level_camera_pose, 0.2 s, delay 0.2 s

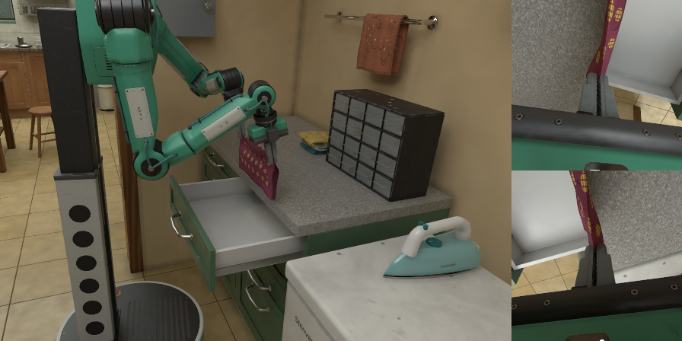R 72 423 1136, 21 97 9, 90 -23 37, 3. L -31 425 1380, 23 97 9, -89 24 -38, 3. Base. Camera 1485, 2 38 93, 100 -5 0
R518606534521597509590477537003 L492606595523597509411524462003 B500500500

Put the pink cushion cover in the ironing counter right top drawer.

R507612531521597509590477537002 L481612592521597509410523462002
